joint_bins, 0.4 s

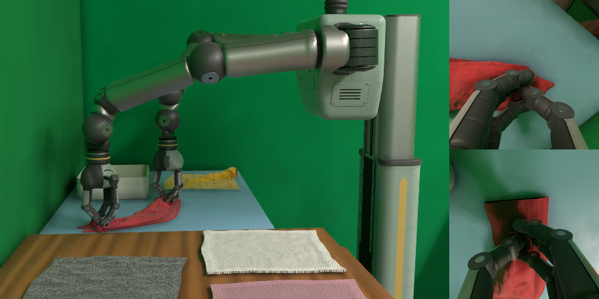R joints 97 17 -124 92 -57 5 -11, 526 -90 25, 0 1 -100, -100 6 0, 0, tips 0 -6 144, 23 -4 143, 0 10 150, -23 -7 143. L joints 88 1 -131 34 -62 31 -20, 697 155 29, 0 1 -100, 88 48 0, 0, tips 0 2 145, 23 3 143, 0 -15 149, -23 6 143. Torso joints 716. Base. Camera 502 1581 425, -9 -98 -15, -100 9 0

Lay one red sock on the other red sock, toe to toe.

128 128 128 128 128 128 128 0 128 128 128 128 128 128 128 128 128 128 128 128 128 127 128 127 128 128 128 0 128 128 128 128 127 129 128 128 128 128 128 128 128 128 128 128
